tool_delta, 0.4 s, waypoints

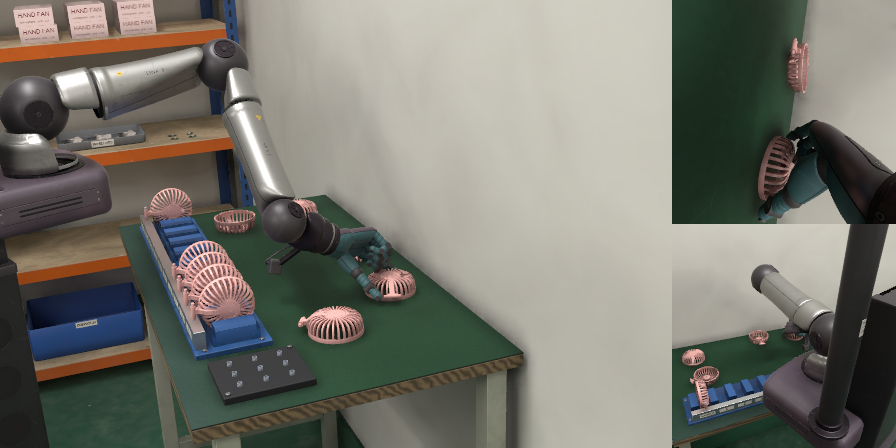R 59 610 1434, 70 67 -24, 33 -2 94, 71, tips 16 -12 123, 15 104 124, 6 44 75, -10 40 66, -21 39 60. Base. Camera 1408, -2 32 95, 100 5 0

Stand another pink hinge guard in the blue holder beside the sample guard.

R500500504t499499500i501501500m500500500r500500500l500500500 B500500500
